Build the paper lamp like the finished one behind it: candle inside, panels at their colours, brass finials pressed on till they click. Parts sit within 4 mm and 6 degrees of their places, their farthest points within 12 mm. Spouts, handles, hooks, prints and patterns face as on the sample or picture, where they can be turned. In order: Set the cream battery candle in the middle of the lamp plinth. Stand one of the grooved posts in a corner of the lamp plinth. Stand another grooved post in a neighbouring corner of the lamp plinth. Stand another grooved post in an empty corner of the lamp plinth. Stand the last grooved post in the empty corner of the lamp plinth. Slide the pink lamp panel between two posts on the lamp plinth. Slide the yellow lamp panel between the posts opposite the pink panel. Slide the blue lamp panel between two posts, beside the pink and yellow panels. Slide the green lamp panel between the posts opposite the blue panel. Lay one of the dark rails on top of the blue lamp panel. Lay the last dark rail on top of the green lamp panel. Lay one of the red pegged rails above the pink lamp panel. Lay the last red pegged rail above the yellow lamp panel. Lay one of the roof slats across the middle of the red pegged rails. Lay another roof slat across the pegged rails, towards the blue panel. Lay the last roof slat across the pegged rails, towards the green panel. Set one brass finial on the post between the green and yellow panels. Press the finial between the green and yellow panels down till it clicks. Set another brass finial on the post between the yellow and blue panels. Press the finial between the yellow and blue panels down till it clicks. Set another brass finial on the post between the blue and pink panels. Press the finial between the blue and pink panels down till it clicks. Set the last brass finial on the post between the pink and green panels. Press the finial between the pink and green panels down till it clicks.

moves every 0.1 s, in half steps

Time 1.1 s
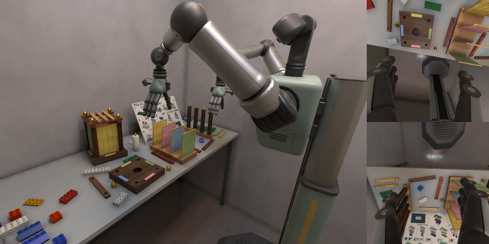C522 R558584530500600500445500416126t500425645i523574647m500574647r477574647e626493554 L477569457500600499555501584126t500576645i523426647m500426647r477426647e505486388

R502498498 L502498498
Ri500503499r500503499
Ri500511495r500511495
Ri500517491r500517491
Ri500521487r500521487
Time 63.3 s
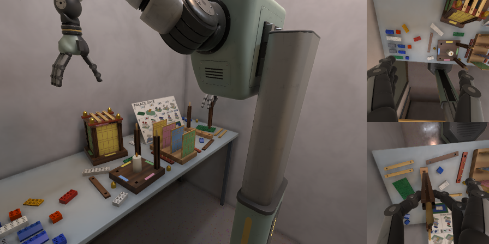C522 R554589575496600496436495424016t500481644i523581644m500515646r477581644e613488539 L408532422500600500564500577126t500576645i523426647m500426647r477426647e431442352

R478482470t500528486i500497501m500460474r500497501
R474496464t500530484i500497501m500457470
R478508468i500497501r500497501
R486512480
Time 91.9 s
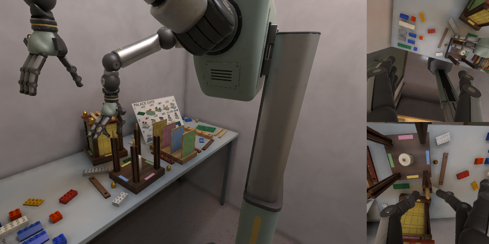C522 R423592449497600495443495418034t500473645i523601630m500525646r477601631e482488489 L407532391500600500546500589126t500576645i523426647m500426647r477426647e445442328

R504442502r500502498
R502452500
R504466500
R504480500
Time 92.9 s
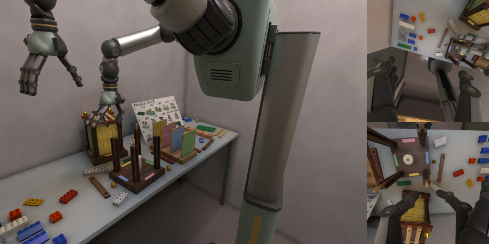C522 R423581449497600495443495418035t500473645i523602629m500525646r477602629e483481490 L407532391500600500546500589126t500576645i523426647m500426647r477426647e445442328

Rt500477505i500488510m500520504r500488510
Rt500461503i500478515m500536503r500478515
Rt500462499i500476514m500537499r500476514
Rt500470496i500482509r500482509
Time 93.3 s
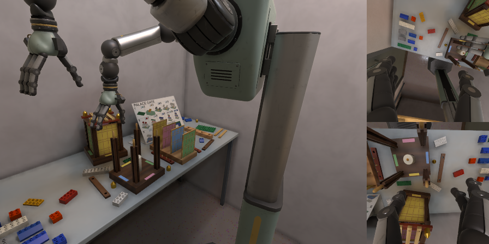C522 R423581449498600495443495418108t500437649i523580644m500562650r477580644e483482490 L407532391500600500546500589126t500576645i523426647m500426647r477426647e445442328

Rt500482495m500516496
hold
Rt500496498
R504496502t500500499i500498500m500499499r500498500
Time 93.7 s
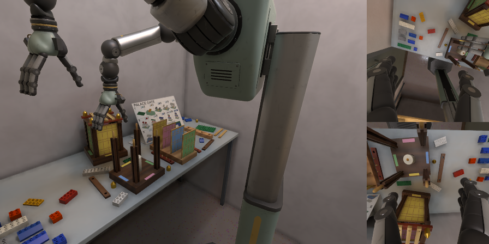C522 R423581449498600495443495418126t500425645i523574646m500573647r477574647e483482490 L407532391500600500546500589126t500576645i523426647m500426647r477426647e445442328

R508488508500496500500t500504500i500494500m500495500r500494500
R512480514500492500500t500507500i500492500m500492500r500492500
R524480528498488500500t500510500i500490500m500490500r500490500
R536484542498482500500t500510500i500490500m500490500r500490500
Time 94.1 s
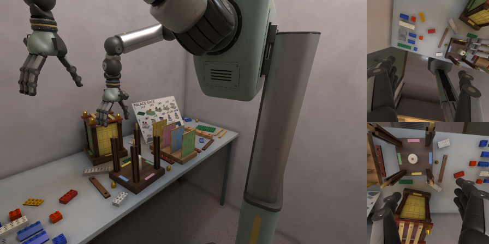C522 R426578454498600495449494414110t500434646i523563647m500562647r477563647e485479494 L407532391500600500546500589126t500576645i523426647m500426647r477426647e445442328

R548492560500474502500t500508500i500490500m500489500r500490500e528476558
R556500570500466502500t500507500i500489500m500489500r500489500
R558506570498464500500t500506499i500489500m500489500r500489500
R556510568498462500500t500507499i500489500m500489500r500489500
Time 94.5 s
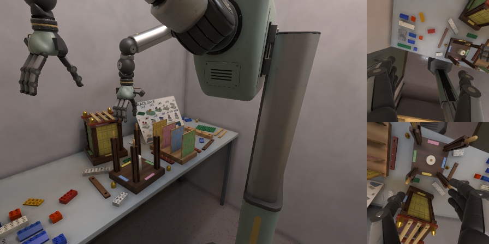C522 R438579468499600494471494404089t500442645i523550647m500549647r477550647e493474509 L407532391500600500546500589126t500576645i523426647m500426647r477426647e445442328

R552512564500462500500t500507499i500489500m500489500r500489500
R550512562500464500500t500508500i500488500m500488500r500489500
R550512560498464500500t500509500i500488500m500488500r500488500e536490542
R550514562498462500500t500510500i500488500m500488500r500488500e536486538
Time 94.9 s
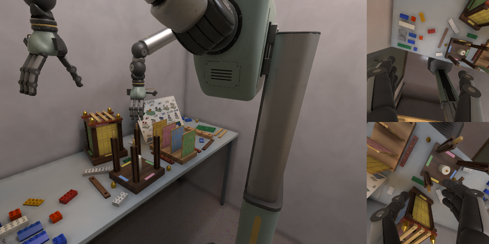C522 R448582481501600493499493400067t500451645i523537647m500536647r477537647e501472520 L407532391500600500546500589126t500576645i523426647m500426647r477426647e445442328

R548514560500462502500t500510500i500489500m500488500r500488500e534492534
R550516560500462500500t500510500i500488500m500490500r500488500e536500536
R548516558498464500500t500510500i500495500m500495500r500495500e540512540
R548516558498464500500t500511500i500495500m500496500r500495500e542516540
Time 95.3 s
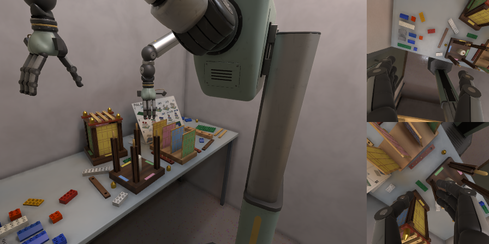C522 R459585494502600492527492404045t500462645i523526647m500525647r477526647e510472529 L407532391500600500546500589126t500576645i523426647m500426647r477426647e445442328

R548518558500464500500t500512500e540518536
R550518560500462500500i500499500m500499500r500499500e542524536
R550520560500462500500t500508498i500495499m500495499r500495499e548526538
R550524564500462500500t500501500i500499500m500499500r500499500e550528536
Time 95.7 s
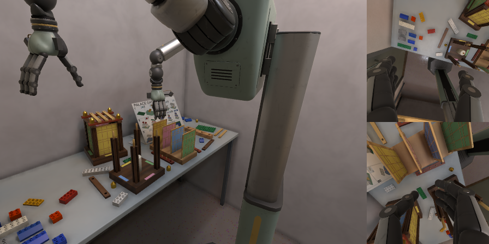C522 R469590507504600493553492416032t500472645i523522646m500522647r477522647e521476537 L407532391500600500546500589126t500576645i523426647m500426647r477426647e445442328

R554528566500462500500t500503500e550534532
R552530566500464500500t500508498i500497499m500498499r500497499e550530530
R548536558500468500500t500517495i500492498m500493498r500492498e544532524
R540538548500474500500t500501500i500501500m500502500r500501500e536534520
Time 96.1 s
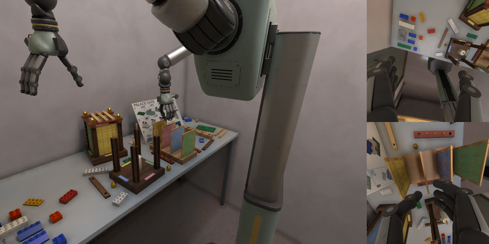C522 R480598520506600494572491432019t500481642i523518645m500518645r477518646e533483544 L407532391500600500546500589126t500576645i523426647m500426647r477426647e445442328

R528534532500482500500t500496502i500504501r500504501e520530510
R514526516500488500500m500505501
R508516504
hold
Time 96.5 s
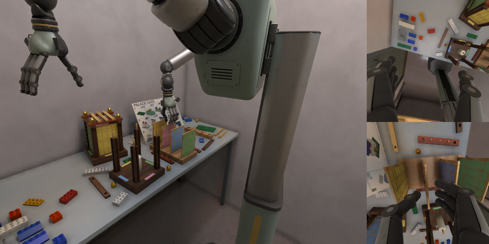C522 R483602524507600494577491437029t500476645i523523647m500523646r477523647e536488545 L407532391500600500546500589126t500576645i523426647m500426647r477426647e444442328

hold
hold
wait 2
R500500498
hold
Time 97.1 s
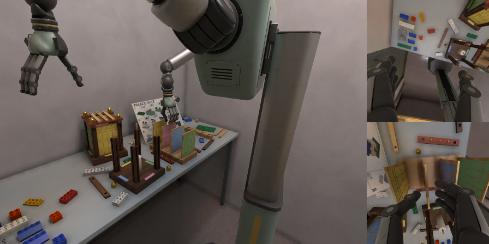C522 R483602523507600494577491437030t500475645i523523647m500523646r477523647e535488545 L407532391500600500546500589126t500576645i523426647m500426647r477426647e444442328

hold
hold
R506512498
R508526498500502500500t500502500i500498500m500499500r500498500
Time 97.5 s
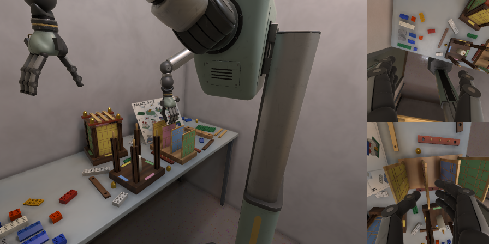C522 R483604523507600494577491437030t500475645i523523647m500523646r477523647e535488545 L407532391500600500546500589126t500576645i523426647m500426647r477426647e444442328

R506534498t500505500i500495500m500495500r500495500
R504530498t500505500i500495500r500495500
R504518498t500505500i500495500m500495500r500495500
Rt500502500i500499500m500499500r500499500
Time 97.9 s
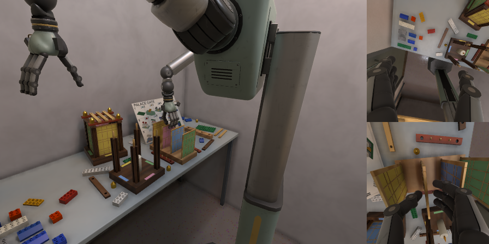C522 R484610523507600494577491437022t500479645i523519647m500519646r477519647e534492544 L407532391500600500546500589126t500576645i523426647m500426647r477426647e444442328

Rt500506498i500497499m500498499r500497499
Rt500503500i500497500m500498500r500497500
R502498500t500505500i500495500m500496500r500495500
hold
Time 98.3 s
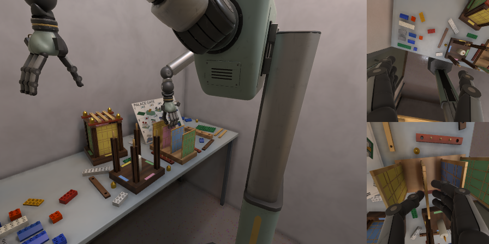C522 R483610523507600494577491437014t500484645i523515647m500516646r477515647e534492544 L407532391500600500546500589126t500576645i523426647m500426647r477426647e444442328

Rt500504500i500495500m500496500r500495500
Rt500504500i500495500m500496500r500495500
Rt500504500i500495500m500496500r500495500
Rt500504500i500495500m500496500r500495500
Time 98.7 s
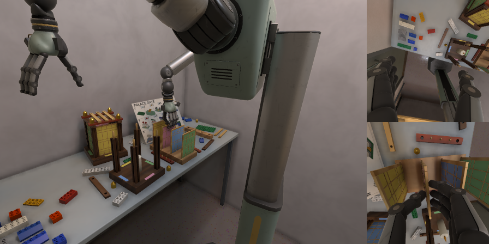C522 R483610523507600494577491437006t500488645i523510647m500512646r477510647e534492544 L407532391500600500546500589126t500576645i523426647m500426647r477426647e444442328

Rt500502500i500495500m500496500r500495500
Rt500499500i500499500m500496500r500500499
Ri500500499m500496500r500500499
Rt500501499i500498499m500498500r500498499
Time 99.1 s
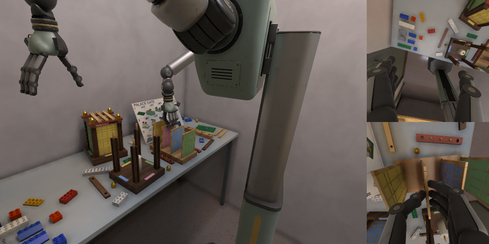C522 R483610523507600494577491437003t500487645i523508647m500508647r477508647e534492544 L407532391500600500546500589126t500576645i523426647m500426647r477426647e444442328

Rt500507497i500496498m500499499r500495499
Rt500512495i500493498m500497498r500493498
Rt500514494i500492497m500495497r500492497
hold
R502490498
R502480498
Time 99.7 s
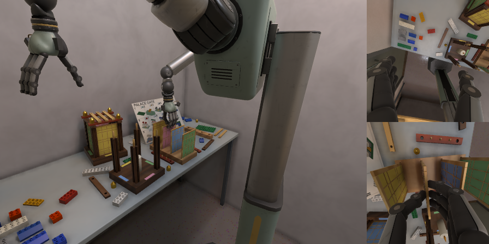C522 R484609523507600494577491437000t500489645i523507647m500507646r477507647e534492544 L407532391500600500546500589126t500576645i523426647m500426647r477426647e444442328

R500470500
R502464500
R502468500
R502474500
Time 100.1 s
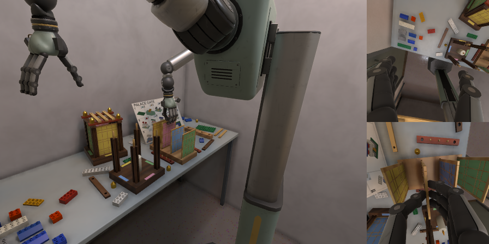C522 R483603523507600494577491436000t500489645i523507647m500507646r477507647e536488545 L407532391500600500546500589126t500576645i523426647m500426647r477426647e444442328

hold
R502494498
hold
hold
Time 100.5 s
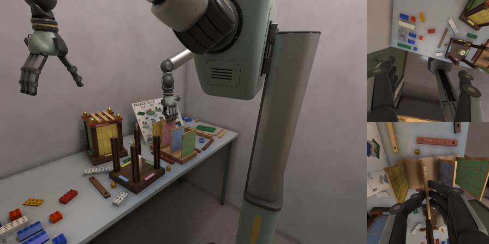C522 R483601523507600494577491436000t500489645i523507647m500507646r477507647e537487545 L407532391500600500546500589126t500576645i523426647m500426647r477426647e444442328

R502484500
R502466500
R500448496
R500438490e502466498
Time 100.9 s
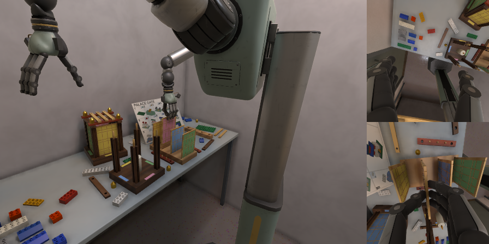C522 R483595523507600494577491436000t500489645i523507647m500507646r477507647e539484546 L407532391500600500546500589126t500576645i523426647m500426647r477426647e444442328

R496432480
R492430468500498500500
R486428452
R480428438500498500500
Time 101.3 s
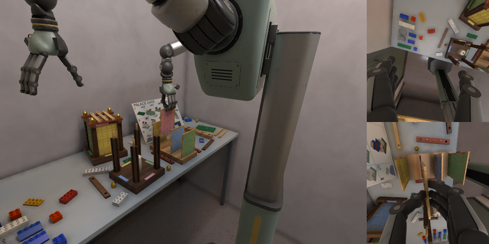C522 R481580516506600494577491437000t500489645i523507647m500507646r477507647e538477545 L407532391500600500546500589126t500576645i523426647m500426647r477426647e445442328

R477432424500496500500
R475434418e452460472
R473438412500498500500e444448462
R473444412500496500500e440446454
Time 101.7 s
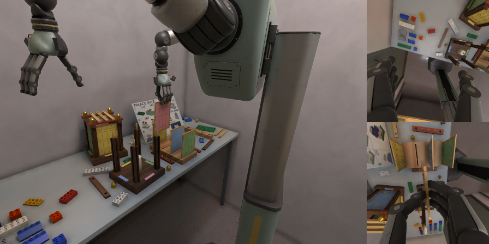C522 R475566499506600495578492438000t500489645i523507647m500507646r477507647e529468539 L407532391500600500546500589126t500576645i523426647m500426647r477426647e445442328

R473448410e440458452
R473450410500498500500t500512495i500492497m500496499r500492496e442468452
R473452408498496500500e446458444
R471454408498496500500e446452434
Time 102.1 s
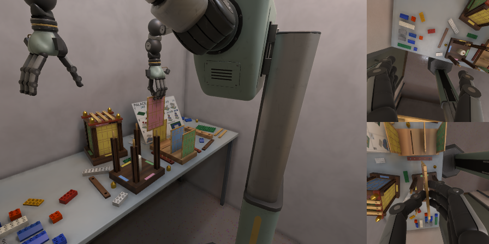C522 R469555480507600495580492441001t500489645i523507647m500507646r477506646e517458529 L407532391500600500546500589126t500576645i523426647m500426647r477426647e444442328

R471454406e446462432
R473458406500498500500e448476434
R475464410e452484436
R475472416498498500500e456488438
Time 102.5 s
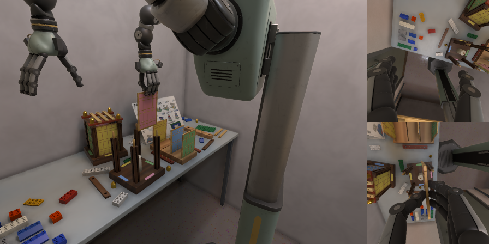C522 R462547459507600496581492442000t500489645i523507647m500507646r477506646e506451514 L407532391500600500546500589126t500576645i523426647m500426647r477426647e445442328

R482484432498498500500
R488496450
R494508468
R498514484
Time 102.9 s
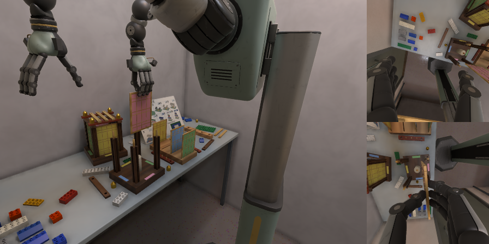C522 R458545447507600495581491443000t500489645i523507647m500507646r477506646e499451505 L407532391500600500546500589126t500576645i523426647m500426647r477426647e444442328

R500510494
hold
hold
hold
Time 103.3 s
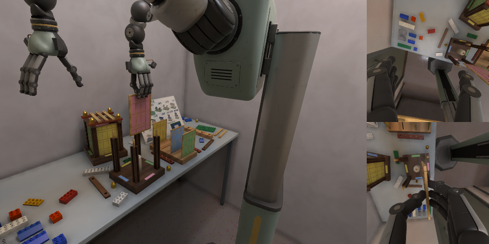C522 R458547446507600495581491443000t500489645i523507647m500507646r477506646e498452505 L407532391500600500546500589126t500576645i523426647m500426647r477426647e444442328

R504498500500498500500
R506498500
R512500496
R520502492498500496500
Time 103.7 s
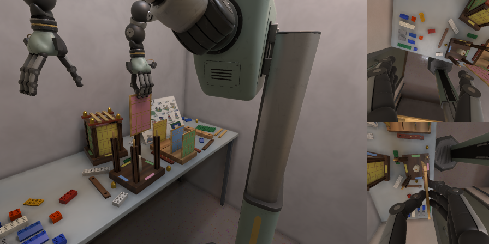C522 R458547446507600495582491443000t500489645i523507647m500507646r477506646e498452504 L407532391500600500546500589126t500576645i523426647m500426647r477426647e444442328

R524502490498500494500
R524504490498500496500
R518510492
R508516498i500491496
